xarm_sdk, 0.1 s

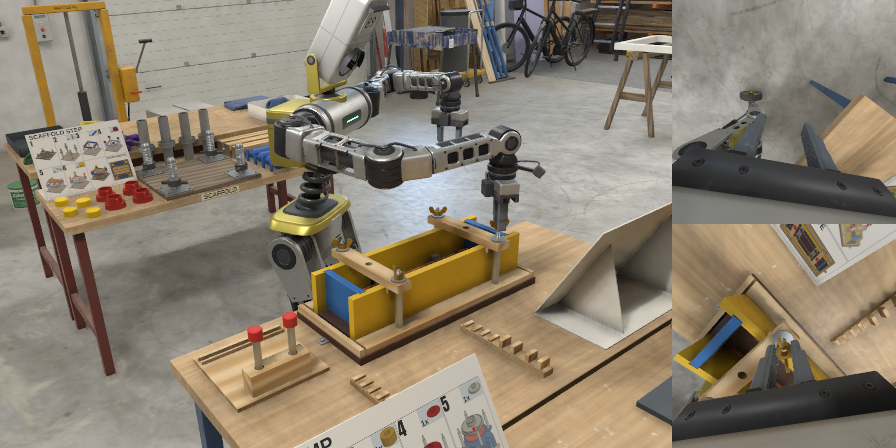R 557 -117 1000, 1 -1 -100, 53 -85 1, 20. L 269 399 1031, 0 0 -100, 99 -15 0, 50. Base. Camera 857 -1526 1604, -43 81 -39, 89 45 -5
right.set_servo_cartesian([557.5, -117.3, 1000.0, 179.2, 0.0, 32.1])
right.set_gripper_position(154)
left.set_servo_cartesian([268.7, 399.5, 1030.8, 179.9, 0.0, 81.4])
left.set_gripper_position(389)
base.move(0.0, 0.0, 0.0)

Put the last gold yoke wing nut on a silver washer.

right.set_servo_cartesian([556.1, -116.9, 998.0, 179.2, 0.0, 32.1])
right.set_gripper_position(2)
left.set_servo_cartesian([268.6, 399.4, 1030.8, 179.9, 0.0, 81.4])
